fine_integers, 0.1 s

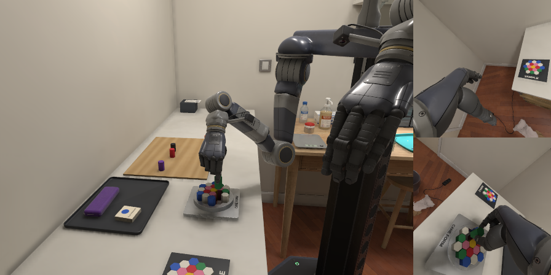R 459 -180 111, -1 -1 -100, 74 67 -1, 9, tips 15 30 124, 16 62 126, 6 45 63, -10 43 56, -22 42 51. L 559 241 352, 0 0 -100, -100 0 0, 96, tips 15 12 123, 21 -106 124, 4 -106 125, -13 -107 122, -28 -104 102. Base. Camera 957 401 522, -58 -74 -34, -79 62 -1
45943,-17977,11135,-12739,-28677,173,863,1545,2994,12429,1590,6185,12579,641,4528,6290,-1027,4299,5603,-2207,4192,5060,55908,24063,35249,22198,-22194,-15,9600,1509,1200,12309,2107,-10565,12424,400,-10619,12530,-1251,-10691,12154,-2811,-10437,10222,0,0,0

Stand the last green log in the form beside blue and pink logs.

46684,-16832,10336,-12413,-28878,-7,0,1648,4221,12111,1736,4950,12138,638,4544,6303,-1038,4331,5601,-2168,4193,5048,55895,24051,35253,22204,-22201,-10,9600,1509,1200,12309,2107,-10565,12424,401,-10619,12530,-1251,-10691,12154,-2811,-10437,10222,2,7,3
